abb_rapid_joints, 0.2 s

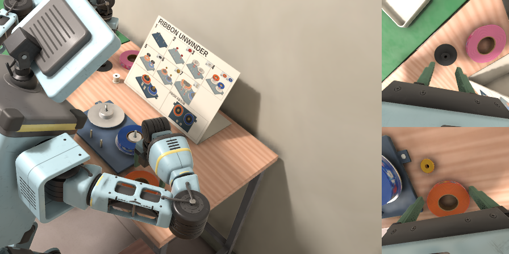R joints 116 63 -89 132 88 -90 69, 383 -259 897, 0 0 -100, 1 -100 0, 110. L joints 127 36 -95 59 -84 93 -121, 647 337 962, 0 1 -100, 60 -80 0, 51. Torso joints 384. Base. Camera -331 -908 2054, 58 43 -69, 70 -70 15
T_ROB_R: MoveAbsJ [116.1,63.2,-89.0,132.2,88.3,-89.8,68.6], vmax, fine, tool0;
T_ROB_R: g_MoveTo 109.8;
T_ROB_L: MoveAbsJ [126.8,36.3,-95.5,58.8,-84.4,92.9,-120.6], vmax, fine, tool0;
T_ROB_L: g_MoveTo 50.7;
Set_torso [383.6];
Set_base [0.0,0.0,0.0];

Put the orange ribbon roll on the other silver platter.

T_ROB_R: MoveAbsJ [114.2,63.0,-90.0,132.3,85.5,-88.6,67.4], vmax, fine, tool0;
